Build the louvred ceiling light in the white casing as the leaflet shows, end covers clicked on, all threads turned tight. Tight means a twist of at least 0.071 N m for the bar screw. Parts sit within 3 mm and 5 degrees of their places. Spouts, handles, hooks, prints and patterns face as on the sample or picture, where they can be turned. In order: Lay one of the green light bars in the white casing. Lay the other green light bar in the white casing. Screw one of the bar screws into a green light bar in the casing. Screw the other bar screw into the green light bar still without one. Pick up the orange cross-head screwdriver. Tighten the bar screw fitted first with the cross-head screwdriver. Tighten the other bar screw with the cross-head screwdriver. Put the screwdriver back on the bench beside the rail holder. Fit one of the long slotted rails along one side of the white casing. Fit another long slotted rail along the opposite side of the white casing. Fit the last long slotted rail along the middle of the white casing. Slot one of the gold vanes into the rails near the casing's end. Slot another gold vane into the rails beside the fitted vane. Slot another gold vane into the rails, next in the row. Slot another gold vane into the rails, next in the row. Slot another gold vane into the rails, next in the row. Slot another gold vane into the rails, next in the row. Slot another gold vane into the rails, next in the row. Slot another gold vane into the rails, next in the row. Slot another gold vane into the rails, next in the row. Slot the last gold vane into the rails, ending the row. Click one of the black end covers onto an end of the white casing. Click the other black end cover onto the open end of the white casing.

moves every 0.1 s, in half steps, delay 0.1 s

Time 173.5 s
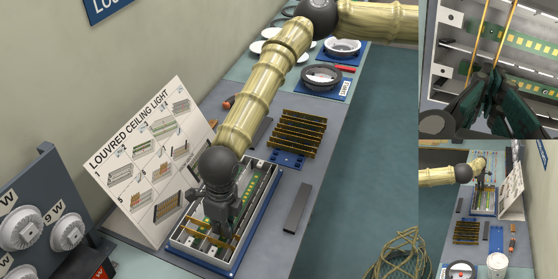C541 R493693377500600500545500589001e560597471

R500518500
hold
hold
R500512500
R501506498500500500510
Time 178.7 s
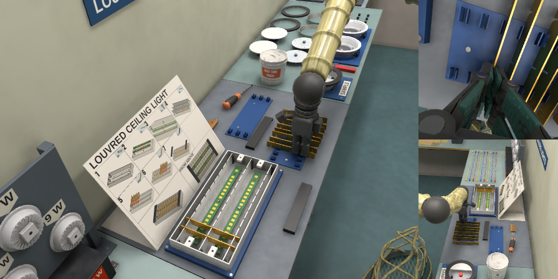C541 R557697453500600500545500589001e615589547

R500498500
R500484500
R500468500
R501442498
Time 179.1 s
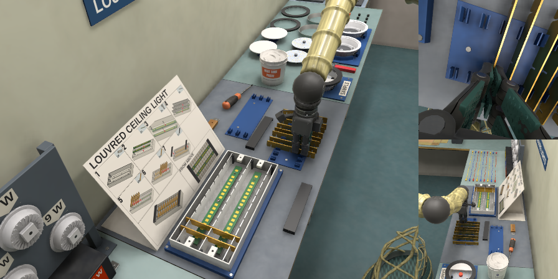C541 R557694453500600500545500589001e616587547

R497426493
R477436472e483470482
R456458446e447486460
R437480428
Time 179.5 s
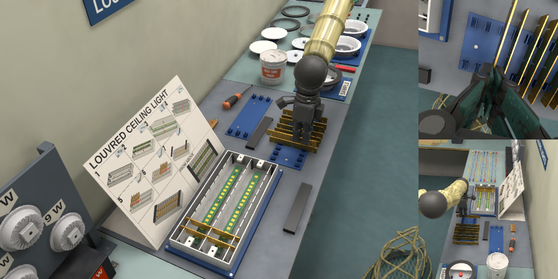C541 R552681448500600500545500589001e613580543

R430494419
R431500417
R430500419
R429500418
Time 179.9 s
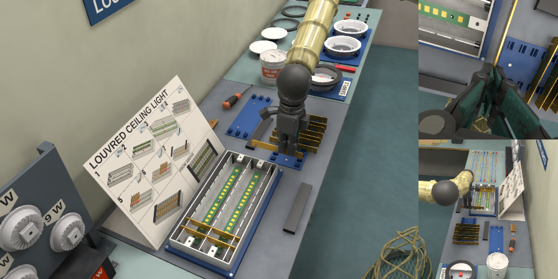C541 R537680430501600500546500589001e594579527

R430500416e432512427
R430500416499498502500e436514425
R429500418e437514419
R429502418e441516416
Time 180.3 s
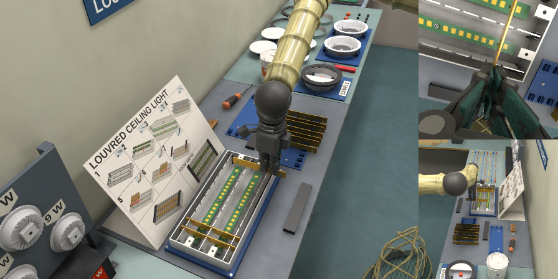C541 R522680412501600500545500589001e580582510

R429500418e447514418
R429498418501500503500e450518414
R430500419e453518412
R433504423
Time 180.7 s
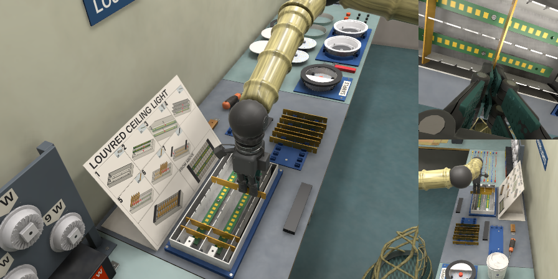C541 R508680396501600500545499589001e568586491

R437506430
R459514453
R480524478
R494518494
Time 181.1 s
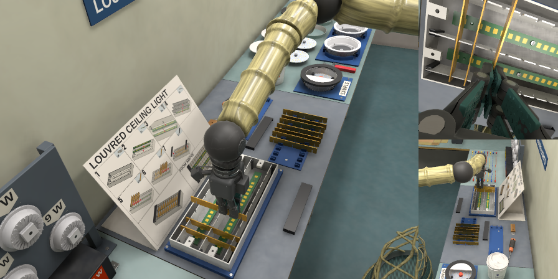C541 R497683383501600500545499589001e563590478

hold
hold
hold
hold
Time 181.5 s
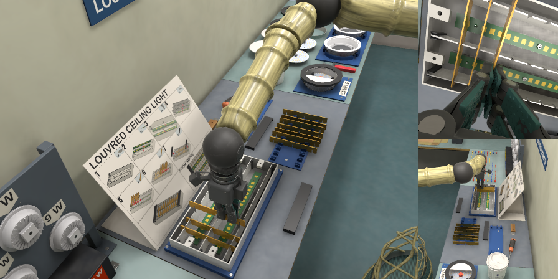C541 R497684383500600500545500589001e563590478

R499500502
R501500503
R501500503
hold
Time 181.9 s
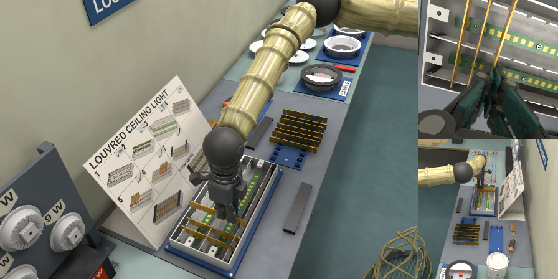C541 R497684383500600500545500589001e563590478

hold
R500498500
hold
R500506500
R500518500
R500526500
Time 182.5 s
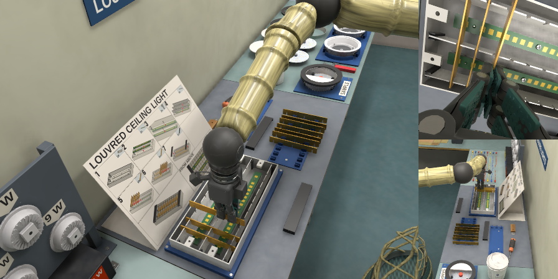C541 R497686383500600500545500589001e563591478

R500530500
R502530501
R502530501
R500528500
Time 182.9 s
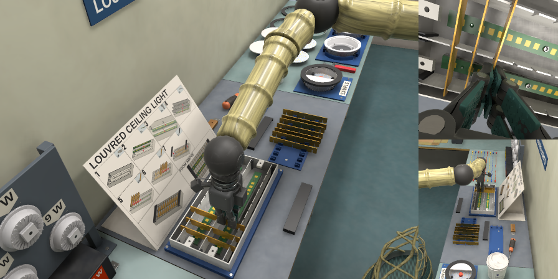C541 R497692383500600500545500589001e562595478

R500528500
R500520500
hold
hold
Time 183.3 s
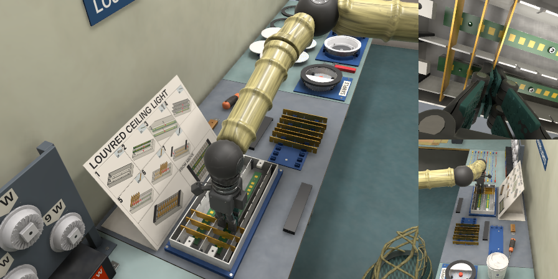C541 R497694383500600500545500589001e562596477

R500512500
R501506498502500501510
R501504498500500500503
R500500500
R499482502
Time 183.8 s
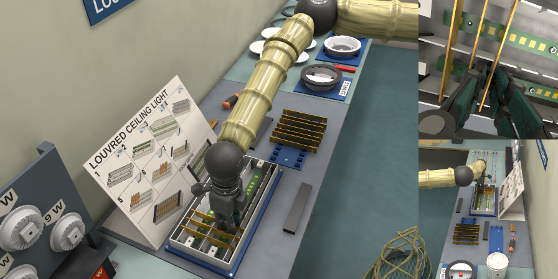C541 R497694383501600500545500589008e562596477

R503468502
R511454512
R523446528
R543462552
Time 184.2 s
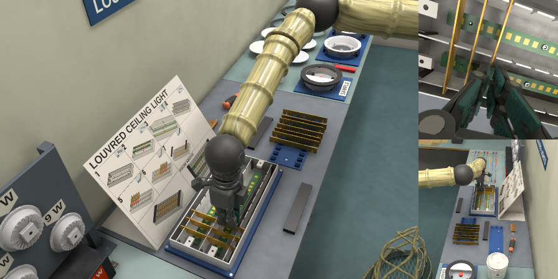C541 R498687385500600500545500589008e564590482

R560486570
R565500581
R565502581
R565500581
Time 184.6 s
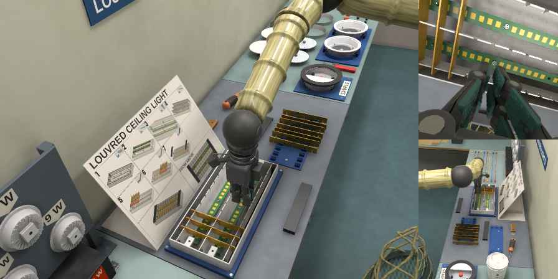C541 R513684403500600499545501589008e573585500

R567500582
R568502584
R566502583
R564500582e563494577
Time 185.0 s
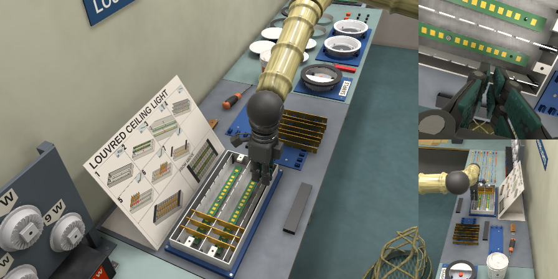C541 R527684421500600499545501589008e585582518

R567500582e567500577
R567502582
R567502582
R565500581
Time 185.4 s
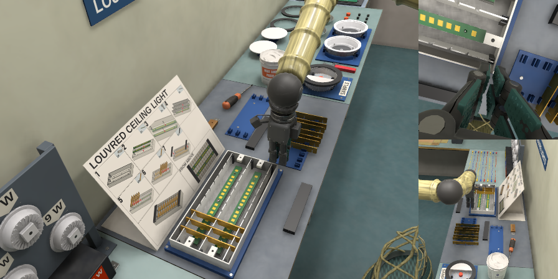C541 R541684439500600499545501589008e601581535

R565500581
R563500577e584504562
R557500568
R541500551
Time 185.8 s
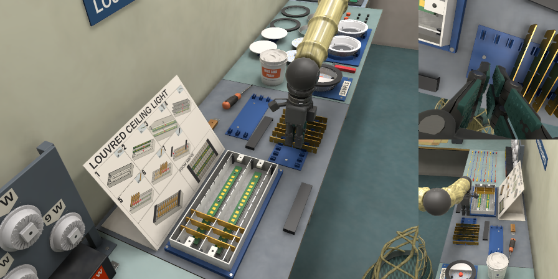C541 R555684455500600499545501589008e620582548

R525500532
R512500515
hold
hold
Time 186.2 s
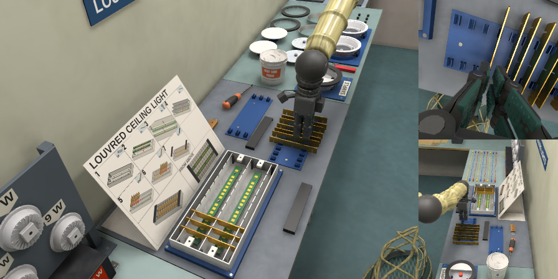C541 R558684460500600499545500589008e625582551

hold
hold
hold
R500500496
R499500494
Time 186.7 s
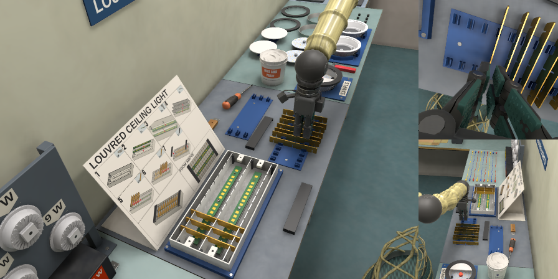C541 R558684460500600500545500589008e625581551

hold
hold
hold
R503514499
R506530499
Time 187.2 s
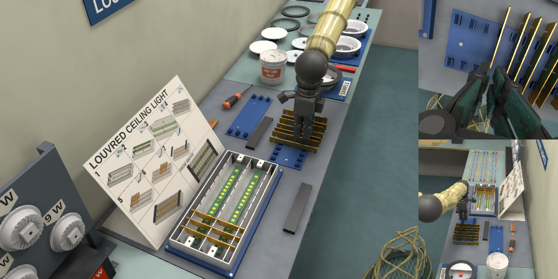C541 R558684459500600500545500589008e624582551

R506544499
R506552499
R503546499e493528503
R501532498
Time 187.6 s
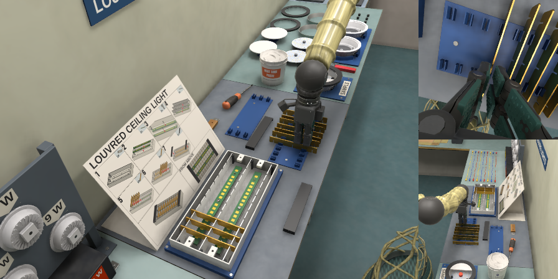C541 R560694459501600500545500589008e622587550

R500516500
hold
hold
R501500498502500501492
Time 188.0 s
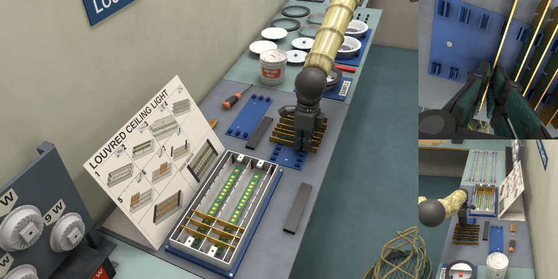C541 R560697459501600500545500589008e621589550

hold
hold
hold
R498496499
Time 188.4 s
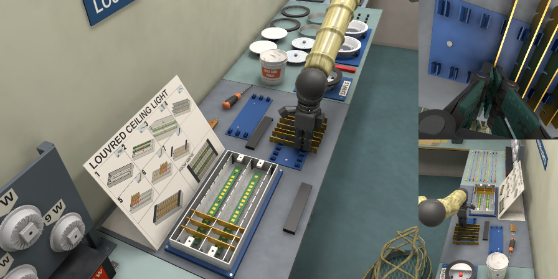C541 R560697459500600500545500589001e621588550

R498484499
R500468500
R501444498
R499428494
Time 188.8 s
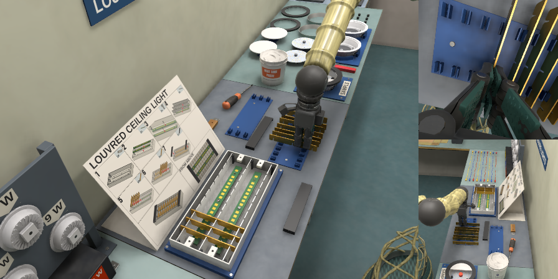C541 R560690459500600500545500589001e623584550

R479436473e487472487
R456456449
R438480429
R430494419
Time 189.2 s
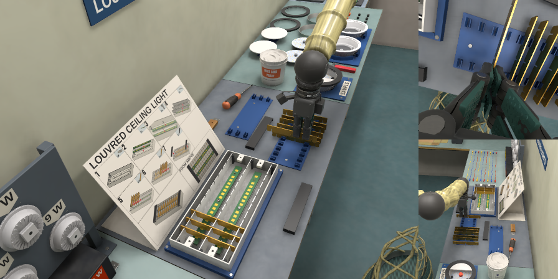C541 R551680449500600501545499589001e614579543

R431500417
R430500419
R430500419e425508432
R429500418e429514432
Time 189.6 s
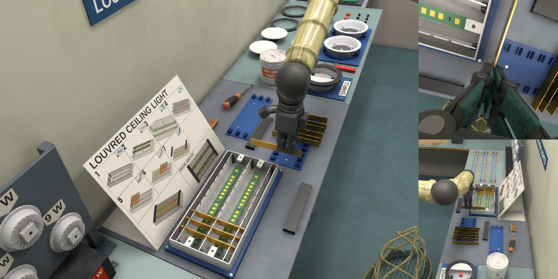C541 R536680432501600501545499589001e595579528

R430500416
R429500418499500502500
R429498418
R430498419
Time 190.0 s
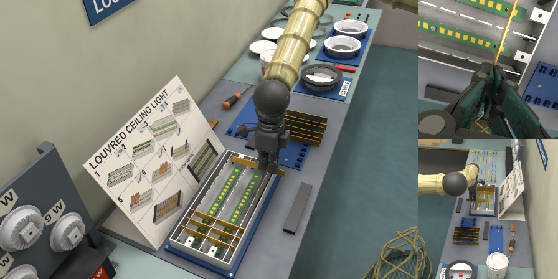C541 R521680413501600500545499589001e580581510

R430500419
R430500419
R432502424
R438506433
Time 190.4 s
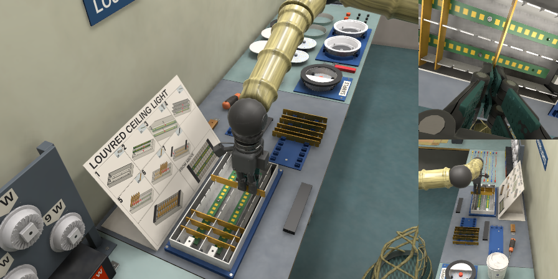C541 R508680398501600500545499589001e569584492

R459516456
R480522478
R494516494
hold
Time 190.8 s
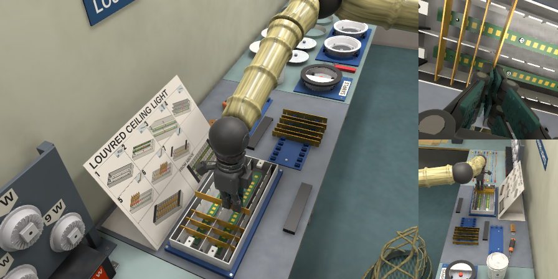C541 R500683389500600500545500589001e565588484

hold
R500500500
hold
R501500503
R501506503
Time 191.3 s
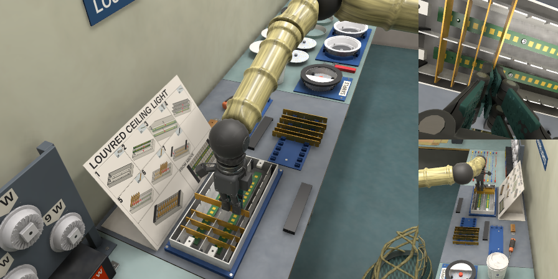C541 R500684390500600500545500589001e565588484

R499518502
R500528500
R500530500
R500528500
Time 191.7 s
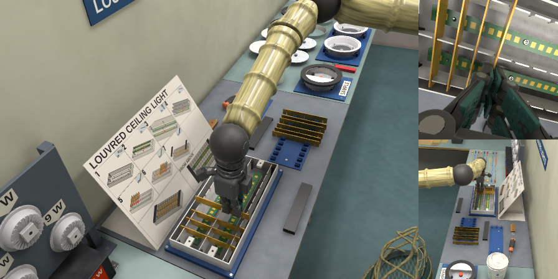C541 R500690390500600500545500589001e565591484

R500528500
R500528500
R500526500
R500520500
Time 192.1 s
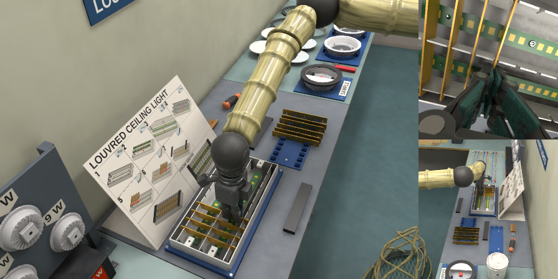C541 R500694390500600500545500589001e564594483

hold
hold
R501512498
R501506498500500500510
R500504500500500500503
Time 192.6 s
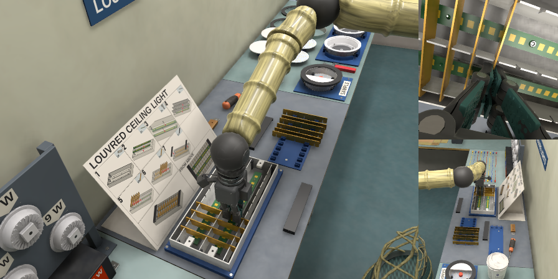C541 R500694390500600500545500589001e564594483

R500502500
R500486500
R503468502
R512452515
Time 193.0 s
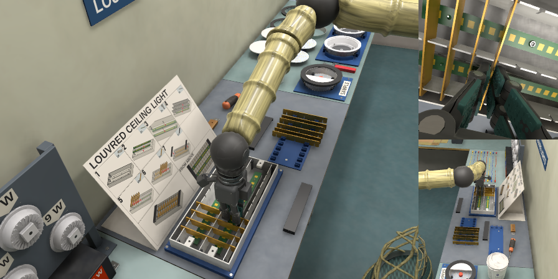C541 R500691390500600500545500589008e565592484

R524446529
R543462552
R559486572e541484582
R568500580
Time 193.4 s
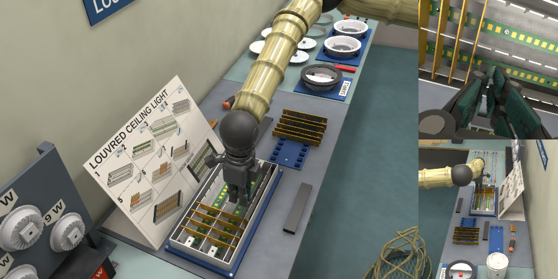C541 R511683403499600500545500589008e571586497

R568500580
R568500580
R569502583
R568502584
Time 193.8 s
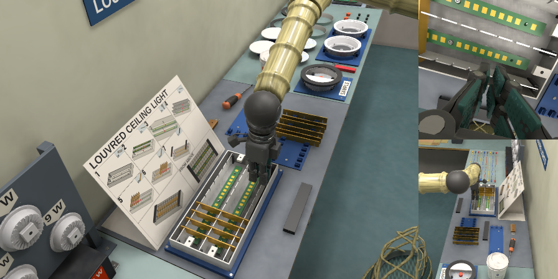C541 R525684421499600500545501589008e583582515

R569500583
R570500581501498498500e570498577
R567500582
R567500582
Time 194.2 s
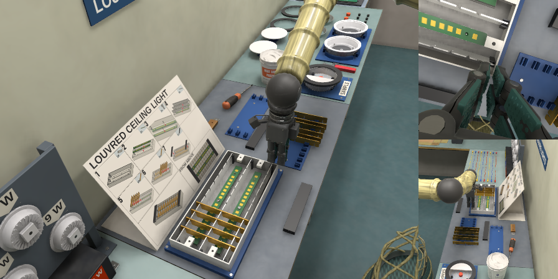C541 R538683436499600500544501590008e599581532

R567500582
R568502580
R565502581e589504562
R563500577e591508559
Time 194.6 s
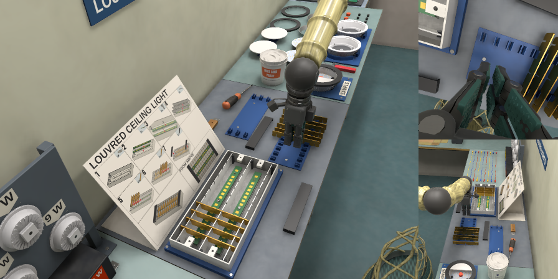C541 R555684456499600500544501590008e618581547

R558500569e586508551
R544500551
R527500533
R512500515
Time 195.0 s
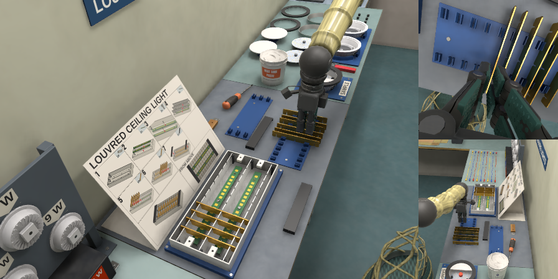C541 R563683466499600500544500590008e633582555

hold
hold
hold
R498514499
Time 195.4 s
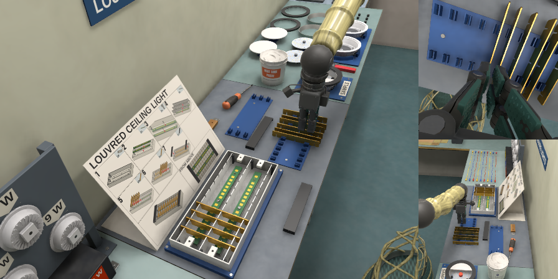C541 R563684467500600500544500590008e633582555

R498530499
R498546496
R498552496
R499546497
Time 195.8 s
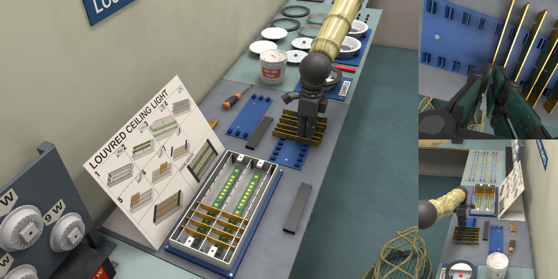C541 R563693466500600500544500590008e630586554

R500532500
R500516500
hold
hold
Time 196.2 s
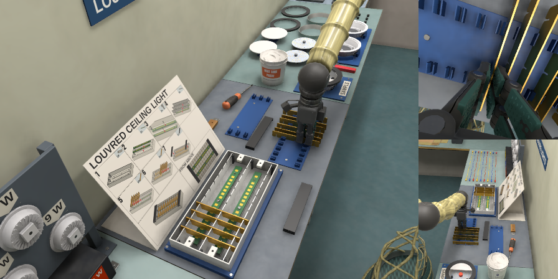C541 R563697466500600500544500590008e628588554

R501500498500500500492
hold
hold
hold
hold
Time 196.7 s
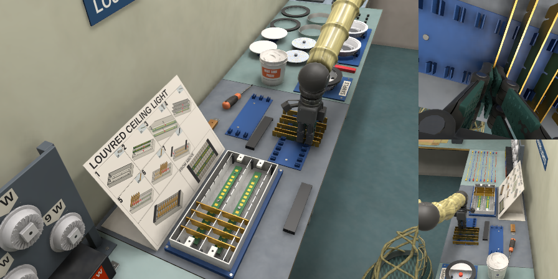C541 R563697466500600500544500590001e629588554

hold
R498496499
R500494500
R500486500
R500476500e510496504
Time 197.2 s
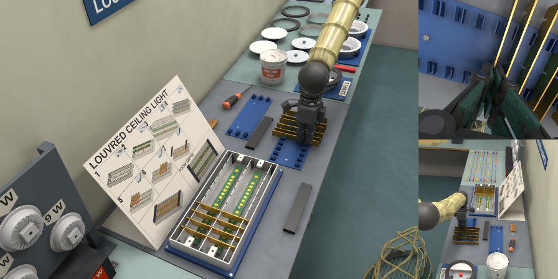C541 R563696467500600500544500590001e629587554

R500456500
R503434499
R489430484
R464450456
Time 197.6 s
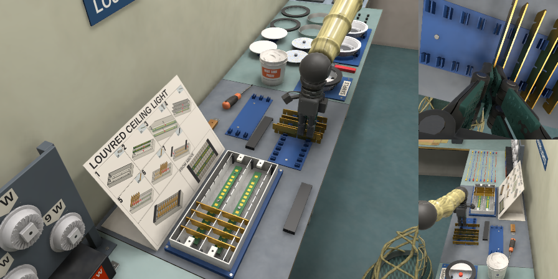C541 R562683466500600500544500590001e632581554

R441474433e420484455
R432492420e408496447
R432498420
R430498419
